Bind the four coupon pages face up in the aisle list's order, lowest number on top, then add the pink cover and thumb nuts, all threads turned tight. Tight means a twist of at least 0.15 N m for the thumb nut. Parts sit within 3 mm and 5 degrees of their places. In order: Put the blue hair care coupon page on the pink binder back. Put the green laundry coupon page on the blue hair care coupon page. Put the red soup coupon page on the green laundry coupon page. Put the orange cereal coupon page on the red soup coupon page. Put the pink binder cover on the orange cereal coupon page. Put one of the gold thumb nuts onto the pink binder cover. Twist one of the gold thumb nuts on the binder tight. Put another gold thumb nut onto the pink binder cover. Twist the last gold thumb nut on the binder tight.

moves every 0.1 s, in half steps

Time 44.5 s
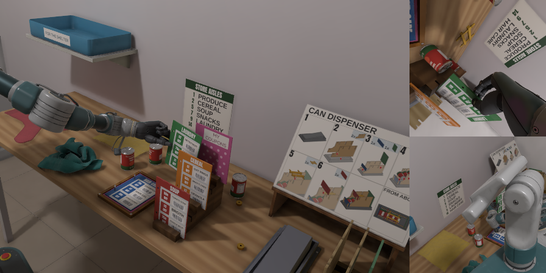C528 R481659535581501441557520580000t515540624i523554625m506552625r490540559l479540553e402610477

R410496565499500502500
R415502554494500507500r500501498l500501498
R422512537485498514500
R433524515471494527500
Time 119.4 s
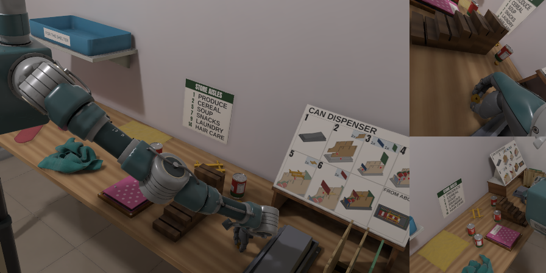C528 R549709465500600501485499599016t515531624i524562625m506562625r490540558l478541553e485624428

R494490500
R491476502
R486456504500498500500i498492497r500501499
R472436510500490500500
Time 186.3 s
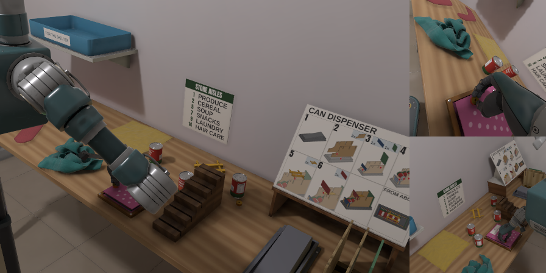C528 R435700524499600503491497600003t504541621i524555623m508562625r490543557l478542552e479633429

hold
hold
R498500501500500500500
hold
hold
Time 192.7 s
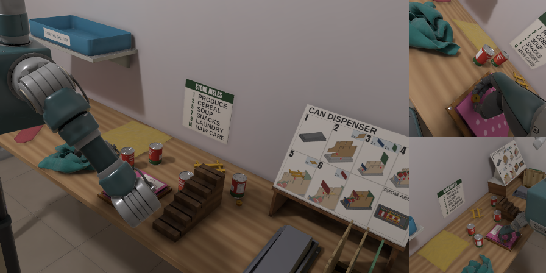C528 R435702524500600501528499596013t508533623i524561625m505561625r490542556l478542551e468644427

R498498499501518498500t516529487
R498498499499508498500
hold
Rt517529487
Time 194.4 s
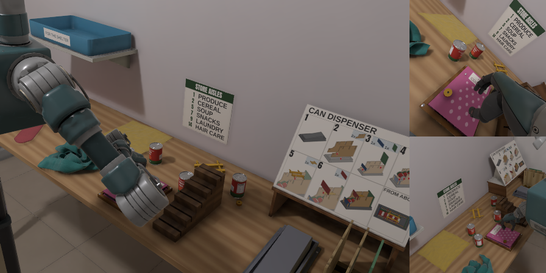C528 R453687516499600502548499588039t514520625i524574625m506574625r490540562l478540556e475632417

R604460454501524502500l500500502
R604462452501524502500r500500502
R605464450501526502500r500500502l500500502
R606464452501526502500r500500502
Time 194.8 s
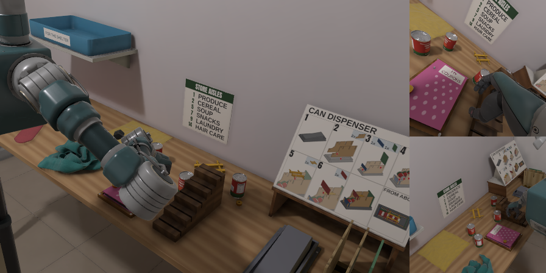C528 R475679505497600503563499578039t514520625i524574625m506574625r490540565l478540558e479615404

R607468457503526503500
R610472460503526503500l501500501
R613478465503526503500
R615482472503526503500
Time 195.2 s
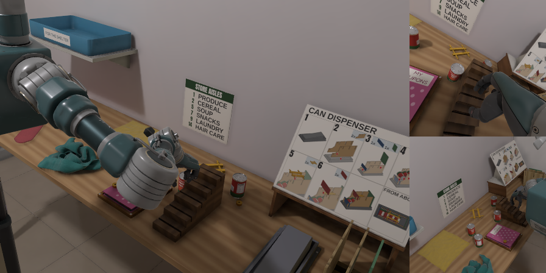C528 R499673497495600507576499565039t514520625i524574625m506574625r490540566l479539559e479602397

R617488478506526502500
R617492487506524502500
R612502502504522501500e515518527
R607510519502518501500e522534546
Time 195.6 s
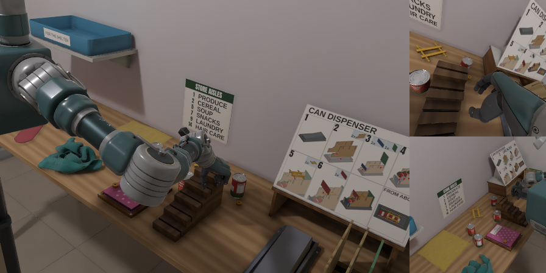C528 R525671494494599511587499550039t514520625i524574625m506574625r490540566l479539559e481602400

R599524540500514500500e525550564
R590536554500512500500
R577550565501510498500
R562562566
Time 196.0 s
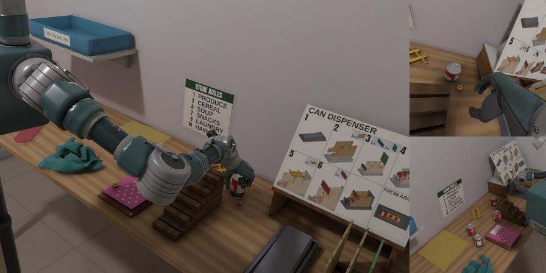C528 R545678504494599513591500542039t514520625i524574625m506574625r490540566l479539559e486613416

R541572564499502498500
R526574560
R511566547
R503556532
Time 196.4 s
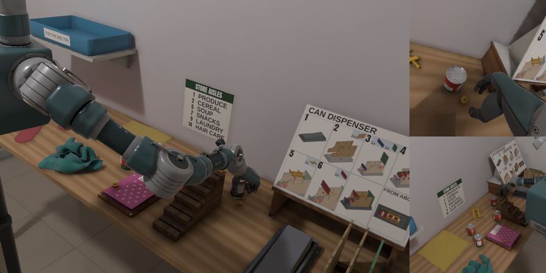C528 R553693517494599512591500541039t514520625i524574625m506574625r490540566l479539559e486624434

R497538518
R495524509
R495510503
hold
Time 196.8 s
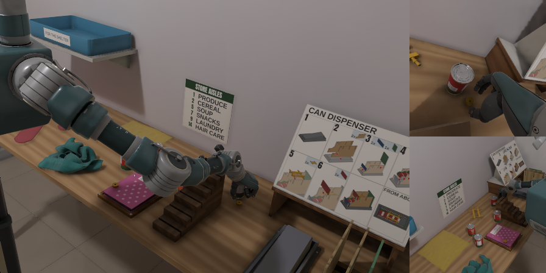C528 R553699519495599512591500541039t514520625i524574625m506574625r490540566l479539559e485627439

hold
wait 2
R498500501
R497502503
R498506506
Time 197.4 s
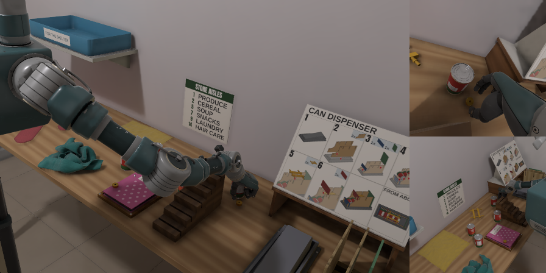C528 R553700519495599512591500541039t514520625i524574625m506574625r490540566l479539559e485627439

R498508506
R499508504
R498508501
R496508499
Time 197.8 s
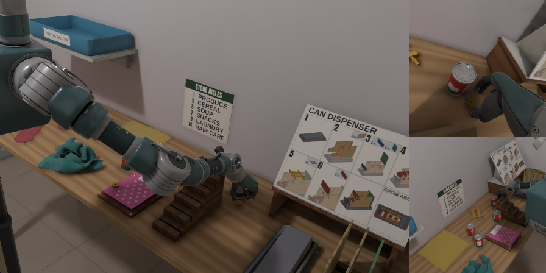C528 R553702520495599512591500541039t514520625i524574625m506574625r490540566l479539559e485628441

R496510499
R496510499
R496510501
R496510501
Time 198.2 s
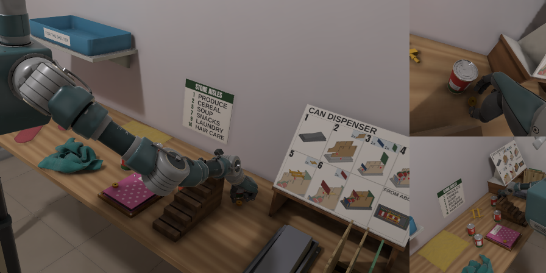C528 R553705520495599512591500541039t514520625i524574625m506574625r490540566l479539559e484629442

R498510499
R498510499
R496508499
R496510499e502498509
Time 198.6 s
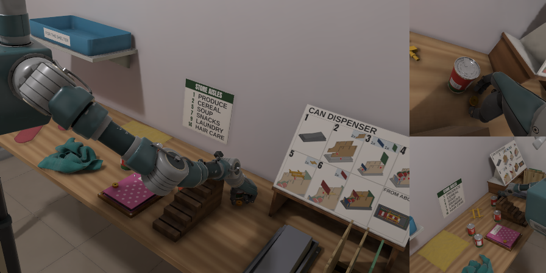C528 R553707520495599512591500541039t514520625i524574625m506574625r490540566l479539559e484630443

R496510499
R498508501
R496498499
R496496501
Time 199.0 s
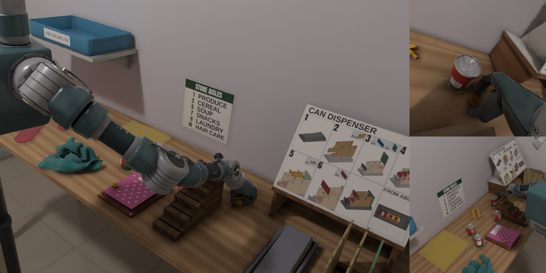C528 R553708520495599512591500541039t514520625i524574625m506573625r490540566l479539559e484629444

hold
R496498501
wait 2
Rt501502500
Rt501506500i500496500m500495500
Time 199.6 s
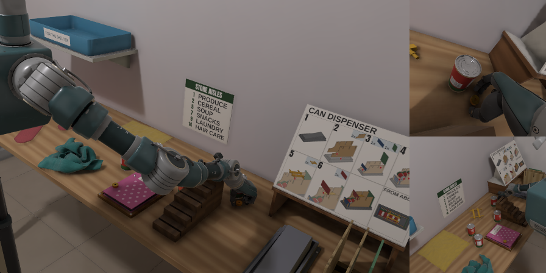C528 R553708520495599512591500541038t515521625i524574625m507574625r490540566l479539559e484629444

hold
Rt500505500i500496500m500495500
Rt500505500i500496500m500495500
Rt500505500i500496500m500495500
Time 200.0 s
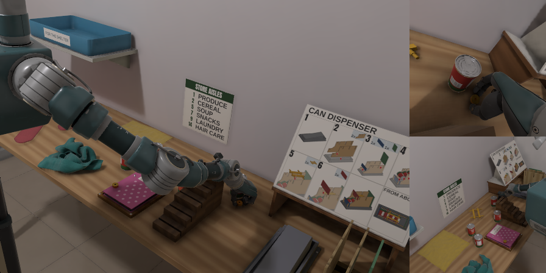C528 R553708520495599512591500541025t515528625i524568625m507567625r490540566l479539559e484629444

Rt500505500i500496500m500495500
Rt500505500i500496500m500495500
Rt499505499i500496500m500495500
Rt499500499i500496500m500501500
